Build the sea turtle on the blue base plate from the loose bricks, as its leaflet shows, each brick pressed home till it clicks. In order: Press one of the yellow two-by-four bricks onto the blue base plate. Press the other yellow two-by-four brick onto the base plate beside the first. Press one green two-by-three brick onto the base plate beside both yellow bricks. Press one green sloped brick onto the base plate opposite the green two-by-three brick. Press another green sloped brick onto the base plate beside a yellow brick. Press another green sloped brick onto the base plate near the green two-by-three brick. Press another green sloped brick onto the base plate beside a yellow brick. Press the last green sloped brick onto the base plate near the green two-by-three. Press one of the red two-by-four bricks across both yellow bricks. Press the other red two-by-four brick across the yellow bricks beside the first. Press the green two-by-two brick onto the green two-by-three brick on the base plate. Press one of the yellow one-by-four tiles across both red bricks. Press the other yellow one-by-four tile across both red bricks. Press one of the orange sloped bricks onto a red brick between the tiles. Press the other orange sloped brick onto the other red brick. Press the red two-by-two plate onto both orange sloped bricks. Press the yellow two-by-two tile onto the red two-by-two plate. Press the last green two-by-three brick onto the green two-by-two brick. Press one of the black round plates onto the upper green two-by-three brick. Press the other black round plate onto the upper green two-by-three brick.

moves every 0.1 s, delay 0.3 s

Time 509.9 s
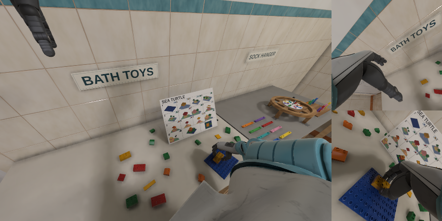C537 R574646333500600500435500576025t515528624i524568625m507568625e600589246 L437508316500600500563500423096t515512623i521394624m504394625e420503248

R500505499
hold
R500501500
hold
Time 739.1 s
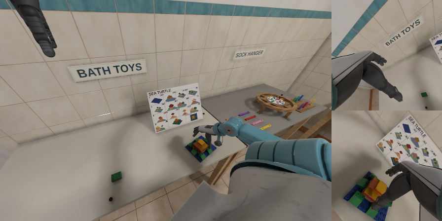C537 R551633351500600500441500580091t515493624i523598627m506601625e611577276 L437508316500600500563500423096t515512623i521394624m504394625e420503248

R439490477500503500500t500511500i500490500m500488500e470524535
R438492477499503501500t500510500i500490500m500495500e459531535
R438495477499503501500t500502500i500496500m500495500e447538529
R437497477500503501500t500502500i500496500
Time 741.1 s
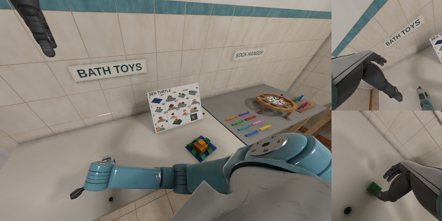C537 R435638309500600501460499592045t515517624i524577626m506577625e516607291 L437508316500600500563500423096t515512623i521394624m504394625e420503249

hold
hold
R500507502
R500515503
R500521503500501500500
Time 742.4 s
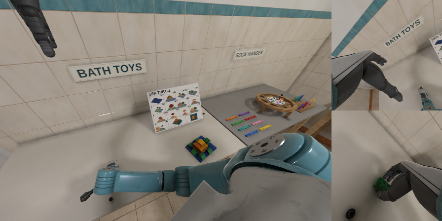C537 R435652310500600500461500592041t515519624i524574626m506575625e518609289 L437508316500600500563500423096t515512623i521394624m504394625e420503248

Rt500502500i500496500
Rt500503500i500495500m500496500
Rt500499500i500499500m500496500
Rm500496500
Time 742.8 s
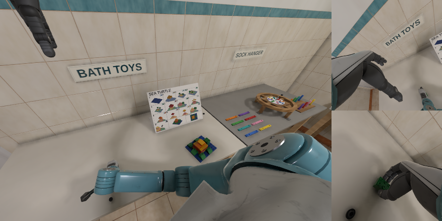C537 R435652310500600500461500592034t515523624i524571625m506572625e518609289 L437508316500600500563500423096t515512623i521394624m504394625e420503248

Rt500502500i500498500m501500500
Rt501517496i499492498m500495498
Rt502530491i498486496m500489495
Rt503535487i497482494m499484493
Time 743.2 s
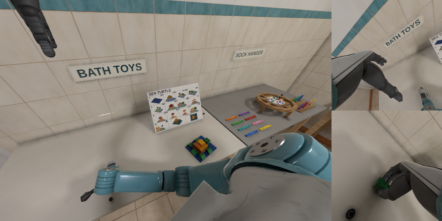C537 R435652310500600500461500592030t515522624i524568625m506567625e518609289 L437508316500600500563500423096t515512623i521394624m504394625e420503248

Rt504533487
Rt504534486i498481493m499483493
hold
hold
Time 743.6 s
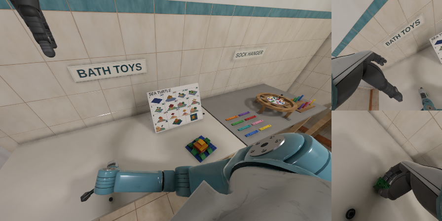C537 R435652310500600500461500592026t515526624i523567625m506567625e518609289 L437508316500600500563500423096t515512623i521394624m504394625e420503248

hold
R504490501
R510478504
R526470510500499500500e521502515
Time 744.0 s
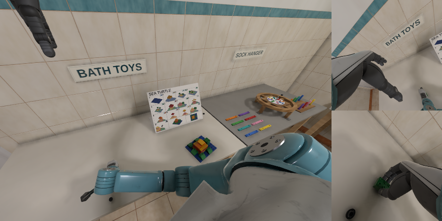C537 R435652310500600500461500592025t515527624i524566625m506567625e518609289 L437508316500600500563500423096t515512623i521394624m504394625e420503248

R542467517500498499500e535502522
R552469521500497499500
R556472522500497500500
R557475522500498500500
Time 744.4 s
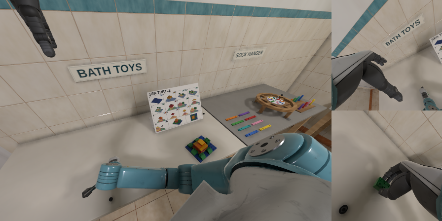C537 R440644312499600500460500592025t515527624i524566625m506567625e523610292 L437508316500600500563500423096t515512623i521394624m504394625e420503249

R558477523500498499500
R558479524500497499500e555486518
R558480524500497499500e559480517
R559481524500498499500e561474512
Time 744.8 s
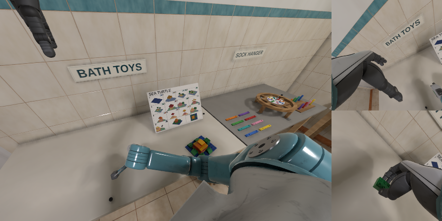C537 R464631321499600500457499590025t515527624i524566625m506567625e543609300 L437508316500600500563500423096t515512623i521394624m504394625e420503248

R559483523500498499500
R559484523500497499500
R559485523
R555487522500498500500
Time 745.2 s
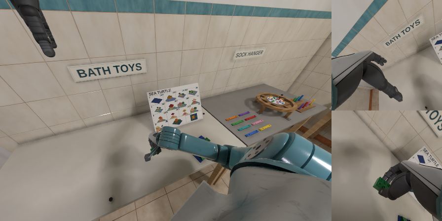C537 R489622331500600500453500588025t515527624i524566625m506567625e569601306 L437508316500600500563500423096t515512623i521394624m504394625e420503248

R550489521500497500500t505534486e544465475
R551491521500497500500e528494458
R558493523500498499500e520504453
R562496525501498499500e516499459
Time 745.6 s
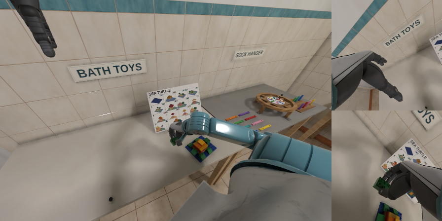C537 R514616341500600500450500586025t515527624i524566625m506567625e597580304 L437508316500600500563500423096t515512623i521394624m504394625e420503248

R562499525501498499500
R560508524501498499500
R557518523500497499500
R547529519
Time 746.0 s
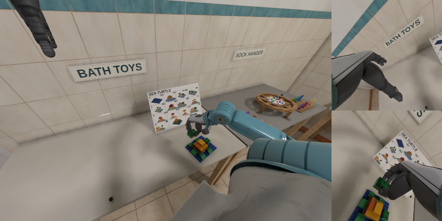C537 R538613351500600500446500584025t516527624i524566625m506567625e608578286 L437508316500600500563500423096t515512623i521394624m504394625e420503249

R532537513
R517534507
R506524502
R501513500501499500500
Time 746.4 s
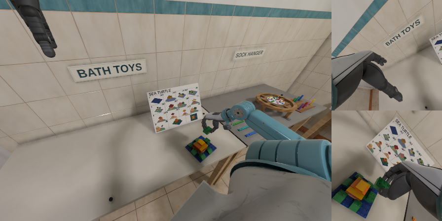C537 R562620360500600499443500582025t516527624i524566625m506567625e610578278 L437508316500600500563500423096t515512623i521394624m504394625e420503249

R500505500
hold
hold
hold
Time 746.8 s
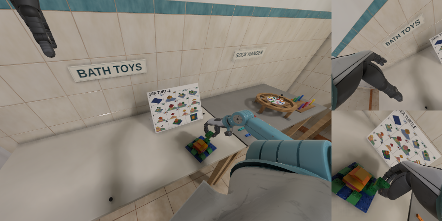C537 R567631362500600500442500582025t516527624i524566625m506567625e609580277 L437508316500600500563500423096t515512623i521394624m504394625e420503248

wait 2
R500509500500501500500
R500517501
R501518501
R500514500
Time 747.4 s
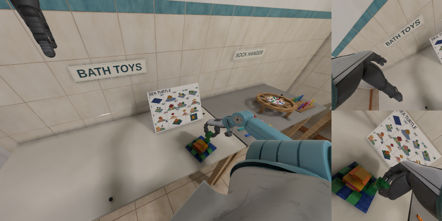C537 R567632362500600500442500582025t516527624i524566625m506567625e609580277 L437508316500600500563500423096t515512623i521394624m504394625e420503248

R500509499
R500505499
R501503500500501500500
R500501500
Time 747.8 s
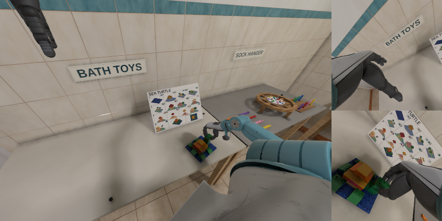C537 R567639362500600500443500582025t516527624i524566625m506567625e607583277 L437508316500600500563500423096t515512623i521394624m504394625e420503248

hold
R499501500
R500501501
hold
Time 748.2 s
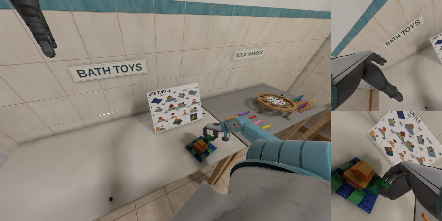C537 R567640362500600500444500583025t516526624i524566625m506567625e607583277 L437508316500600500563500423096t515512623i521394624m504394625e420503248

R501501501
R501501500
hold
hold
R500501500
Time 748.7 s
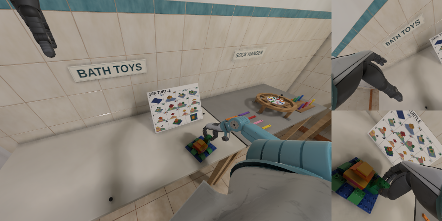C537 R567640362500600500443500582025t516526624i524566625m506567625e607583277 L437508316500600500563500423096t515512623i521394624m504394625e420503249

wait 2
R500505500
R500509500
R500512499
R500513499
R501514499
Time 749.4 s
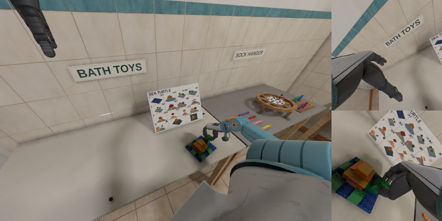C537 R567641363500600501443499582025t516526624i524566625m506567625e607583277 L437508316500600500563500423096t515512623i521394624m504394625e420503249

hold
R501513499
hold
R501512499t502527491i498487496m499489496
R501507499t501510498i499496499m500496499
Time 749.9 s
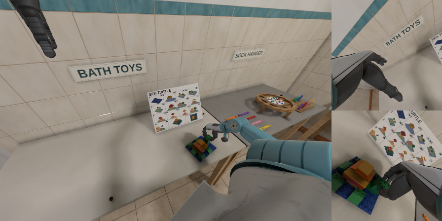C537 R567641363500600501443499582025t515525624i524565624m506566624e607584278 L437508316500600500563500423096t515512623i521394624m504394625e420504249

R501502499t500499500i500501500m500501500
R501501499t500499500i500501500m500501500
Rt500498500i500501500m500501500
Rt500498500i500502500m500502500
Rt500495500i500505500m500505500
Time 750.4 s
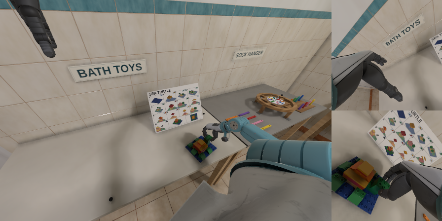C537 R567641362500600500443500582029t515524624i524567625m506568624e607584277 L437508316500600500563500423096t515512623i521394624m504394625e420503248

Rt500497500i500506500m500506500
Ri500503500m500503500
R500496500t500501500m500501501
R500492500
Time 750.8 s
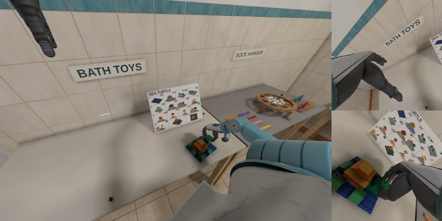C537 R567642362500600500443500583036t515520624i524571625m506571624e607584277 L437508316500600500563500423096t515512623i521394624m504394625e420503248

R500490500i500500501
R500490500
R500492500
R500496500
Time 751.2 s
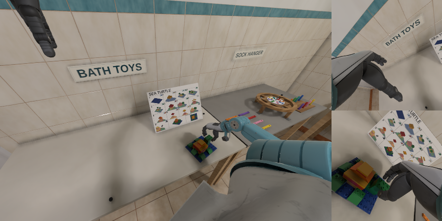C537 R567639362500600500443500582038t515520624i524573625m506573625e607583277 L437508316500600500563500423096t515512623i521394624m504394625e420503248

R500498501
hold
hold
hold
